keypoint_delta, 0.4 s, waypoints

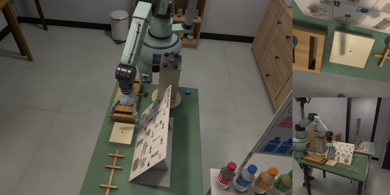R -69 876 752, 1 100 0, -43 1 -90, 142, tips 0 -82 147, 71 41 146, -71 41 146. Base. Camera 1041, 2 72 70, 100 -3 0

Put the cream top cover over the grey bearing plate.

R461587462454502511544498484t500501500i500500500m501500500 B500500500
